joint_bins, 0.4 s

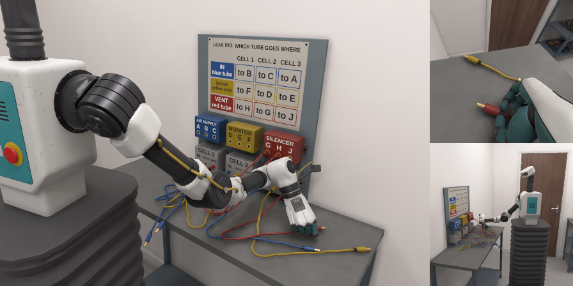R joints 32 21 48 -16 -90 146, 460 -547 8, 33 -25 -91, -84 -52 -16, 2, tips 18 34 106, 19 57 108, 6 45 63, -10 43 56, -22 42 51. Torso joints 442. Base. Camera -452 -601 636, 86 37 -36, 40 -91 1

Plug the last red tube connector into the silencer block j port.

113 133 177 135 105 112 1 128 128 128 128 128 128 128 128 128 128 128 128 128 128 128 128 128 128 128
